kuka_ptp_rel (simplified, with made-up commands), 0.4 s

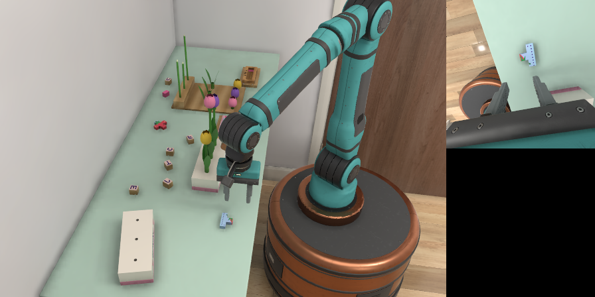R joints -72 -2 112 0 70 143, 237 526 65, 0 -1 -100, 95 32 0, 49. Base. Camera -112 1329 949, 34 -70 -63, -90 -45 0

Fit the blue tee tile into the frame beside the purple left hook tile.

PTP_REL {A1 0.22, A2 2.15, A3 -1.29, A4 0.00, A5 -0.91, A6 -0.21}
